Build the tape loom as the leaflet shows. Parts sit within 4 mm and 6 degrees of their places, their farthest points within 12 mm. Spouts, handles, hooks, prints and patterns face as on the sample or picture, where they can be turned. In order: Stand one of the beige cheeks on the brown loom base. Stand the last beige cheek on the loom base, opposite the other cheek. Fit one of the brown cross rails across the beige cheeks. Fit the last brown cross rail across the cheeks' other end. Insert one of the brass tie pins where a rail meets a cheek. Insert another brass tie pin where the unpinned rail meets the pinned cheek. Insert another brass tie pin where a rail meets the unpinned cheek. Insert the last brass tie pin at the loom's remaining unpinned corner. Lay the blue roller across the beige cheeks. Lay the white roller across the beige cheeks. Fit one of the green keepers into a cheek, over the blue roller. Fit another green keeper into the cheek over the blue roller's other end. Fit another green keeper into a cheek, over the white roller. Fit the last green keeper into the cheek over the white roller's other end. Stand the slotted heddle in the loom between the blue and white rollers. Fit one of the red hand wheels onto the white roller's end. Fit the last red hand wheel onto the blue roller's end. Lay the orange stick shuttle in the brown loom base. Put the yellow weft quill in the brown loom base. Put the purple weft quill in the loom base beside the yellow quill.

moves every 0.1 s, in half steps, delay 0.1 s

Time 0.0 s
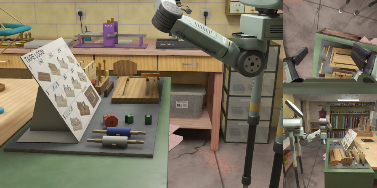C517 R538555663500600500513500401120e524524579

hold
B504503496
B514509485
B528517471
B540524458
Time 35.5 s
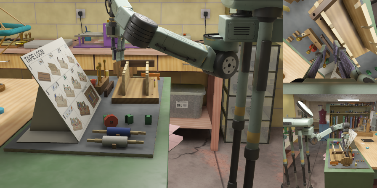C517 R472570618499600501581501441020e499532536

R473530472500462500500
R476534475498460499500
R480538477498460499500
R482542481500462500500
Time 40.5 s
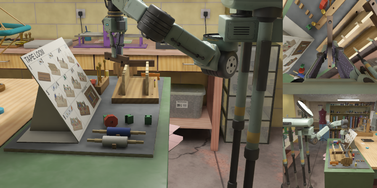C517 R474562599499600500573500568012e513524521

R528494473498460499500e515512474
R529496471500462497500e523502472
R530496473500462500500
R530496473500462500500
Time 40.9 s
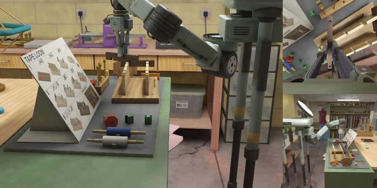C517 R480560593500600500550500586012e518524515

R529500471498462499500
R529502471500462497500e522510474
R530504473500462500500e519520472
R531512471500464500500e529512471
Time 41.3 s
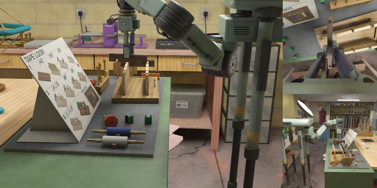C517 R487560587500600499524501597012e525522509

R533518469500468500500
R524526478500480500500
R511532488
R504526495500498497500
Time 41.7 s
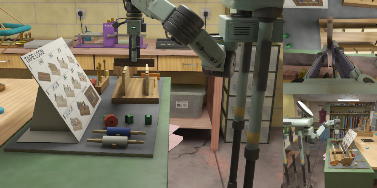C517 R493564582499600500502500600012e532525503

R501514498
R500506500500500500500
hold
hold
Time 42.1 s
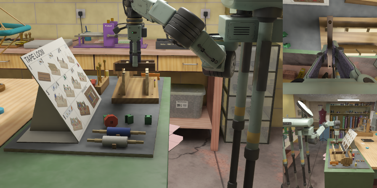C517 R494568581500600499501501600012e532526502

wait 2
R499504502500500497500
R500508503
R500510503500502497500
R500512500
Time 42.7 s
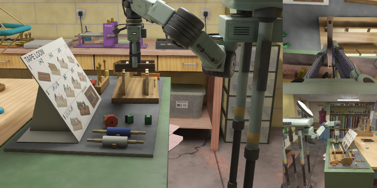C517 R493569581501600499501501600012e532526503

R500514500
R500514500
R501516498
R501524498
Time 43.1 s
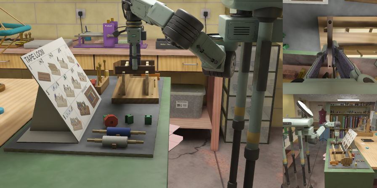C517 R493571582501600499502501600012e531527502

R500530500
R500532500
R503534500500500500500
R506538499500500503500
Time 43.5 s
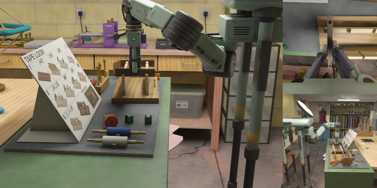C517 R493574581501600499502501600012e531528502

R506536499
R506534499
R503530500
hold
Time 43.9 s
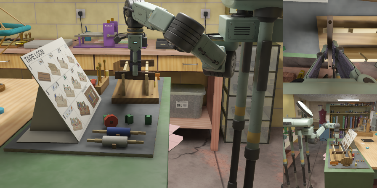C517 R494577581499600500502500600012e532530501

hold
R502526501500500500500
hold
R502524501
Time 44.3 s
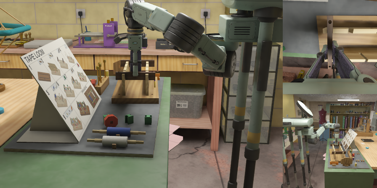C517 R494578581500600500502500600012e532530501

R500514500
R500502500500500500513
R500500500
hold
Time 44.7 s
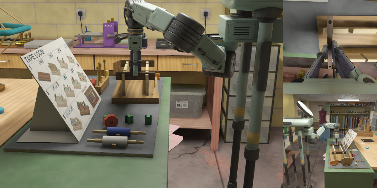C517 R494578581499600500502500600014e532530500

hold
hold
hold
R500498500
R500486500
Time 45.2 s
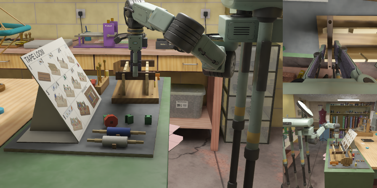C517 R494577581499600500502500600025e532530500

R499472502
R488458509500504500500
R471452516502508501500
R444454528502514504500
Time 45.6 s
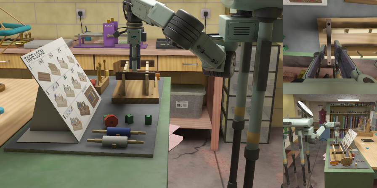C517 R492571582499600500504500600025e532527502

R422462541502520507500
R409474549501522508500
R405482551502522507510
R406488550502522507500
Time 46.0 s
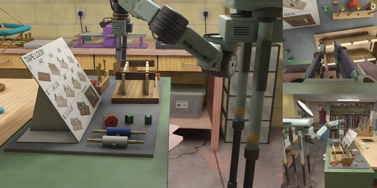C517 R476563591495600502518499598025e521525511

R406496550503522510500
R417508545503520510500
R430518537502516507500
R455528524
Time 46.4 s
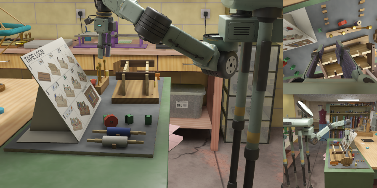C517 R457563601492600505532498595035e510526523

R476532512e482522507
R492524504
R499516502
hold
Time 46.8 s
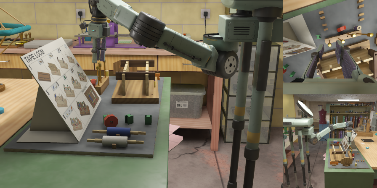C517 R453568603491599505534498594035e505530527

hold
hold
R500508500498500499500
R498518499497500498500
R497526500
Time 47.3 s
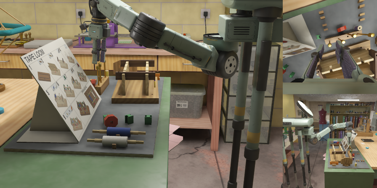C517 R453569603491599505534499594035e505530526

R500526500
R502522501
R500514500
R500508500
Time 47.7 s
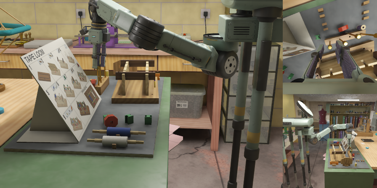C517 R453574603492600504534499594035e504532526

hold
hold
R500498500500500500471
hold
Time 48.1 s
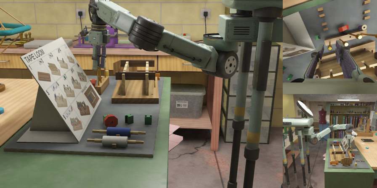C517 R453575603492600504534499594035e504533526

R500500500
hold
hold
hold
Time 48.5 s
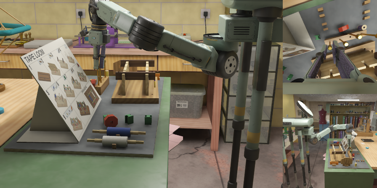C517 R453575603492600504534499594012e504533526

hold
hold
hold
hold
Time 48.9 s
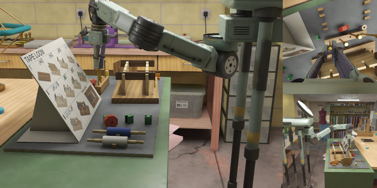C517 R453575603492600504534499594010e504533526

R500498500
R500486500
R499474502
R499460502
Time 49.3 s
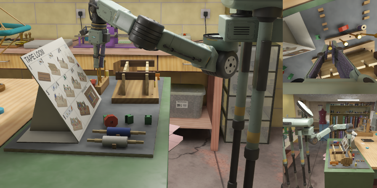C517 R453573603492600504534499594010e505532526

R500450500
R502440497
R509434492
R526430475500498503500
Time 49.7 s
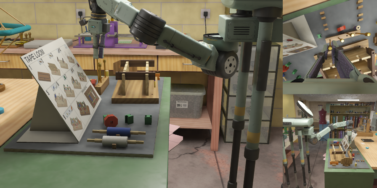C517 R453562603492600504534499594010e506528528

R545428459500496503500
R559428447500494503500
R565436443499494502500
R565448443499494502500
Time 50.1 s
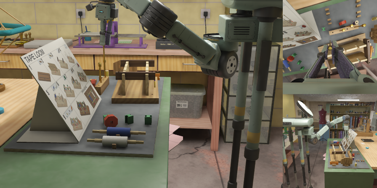C517 R463547594489599504531500595010e514521522

R563456445500494500500
R555476453500496500500
R543494462
R525514476
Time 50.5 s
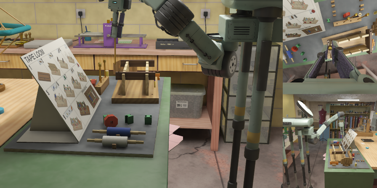C517 R475540583487599504528500596010e525518513

R511526488
R502524497
R500514500
hold
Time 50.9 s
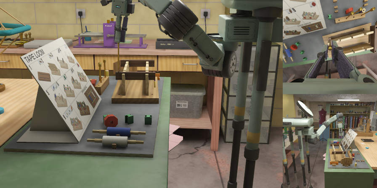C517 R478544581488599504528500596010e528521509

hold
R500500500
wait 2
R497504500500498497500e492504504
R494508501498498496500e487504508
R496510502498500496500
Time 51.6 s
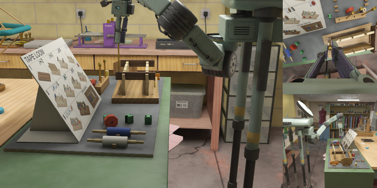C517 R477545581489599503527500596010e527521509

R499510502
R500512500
R500512500
R500514500
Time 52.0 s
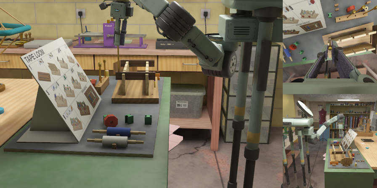C517 R477547581490599502527500596010e526522509

R500514500
R500516500500500500500
R500514500
R500510500
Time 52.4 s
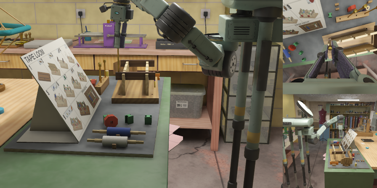C517 R477550581490599502527501596010e526523508

hold
hold
hold
R500512500
R500524500
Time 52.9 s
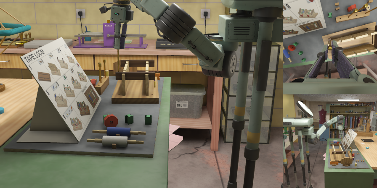C517 R477550581490599502527501596010e526524508

R500534500
R500540500
R500542500
R500544500
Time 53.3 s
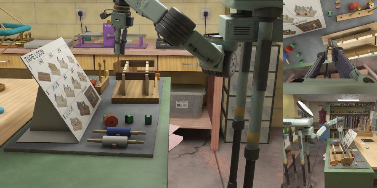C517 R477557581489599502527501596010e526526507

R500542500
R500544500
R500542500
R500542500
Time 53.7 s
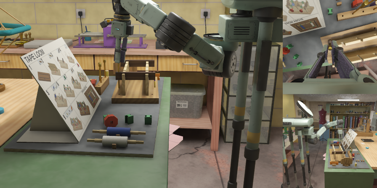C517 R477565581490599502527501596010e526530505

R500542500
R500538500
R500528500
R500518500
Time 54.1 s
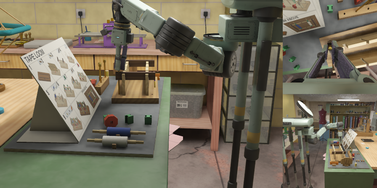C517 R477572581490599502527501596010e526533503

hold
hold
R500504500
R500500500500500500515
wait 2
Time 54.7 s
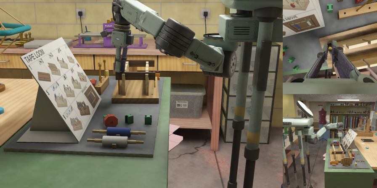C517 R477573581490599502527501596011e526534503

hold
hold
hold
R500500500
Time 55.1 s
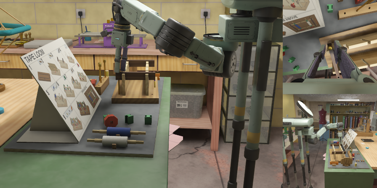C517 R477573581490599502527501596025e526533503

R500488500
R500476500
R497462508500502500500
R490454520502504501500
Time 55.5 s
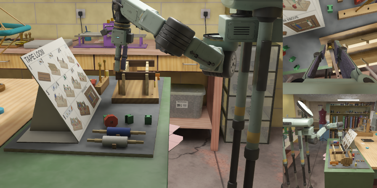C517 R477571581490599502527501596025e526532503

R476458542500510503500
R463468567500518503500
R454482583500522503500
R452490589500522503510
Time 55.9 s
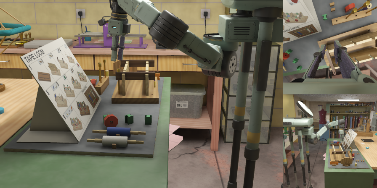C517 R472562590489599504535500594025e520528511

R452496589500522503500
R452500589502522504500
R452506589502524504500
R454512583501522506500
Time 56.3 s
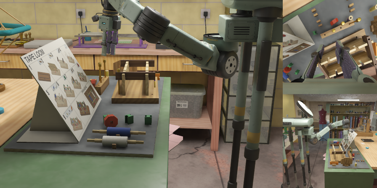C517 R462561609488599506549501587035e507526527

R461520569502516504500
R469528552502510504500
R482532531500506503500e480522523
R492530514
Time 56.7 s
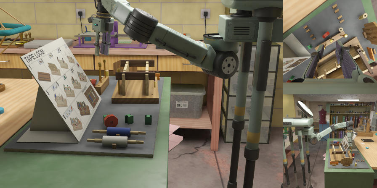C517 R454565623487599508560501580035e499528540

R498520503
R497510500
R500506500
hold
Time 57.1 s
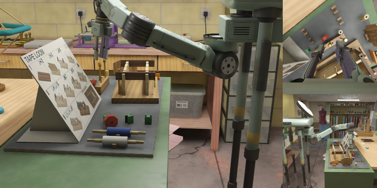C517 R452569625487599508561502580035e498531541

hold
hold
R498508499
R497516500501502498500
R497524500
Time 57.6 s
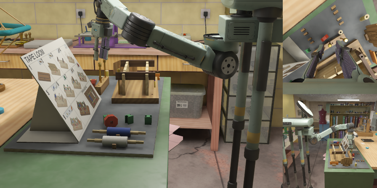C517 R452570625486599508561502580035e497531541

R500526500
R500520500
R500512500
R500506500
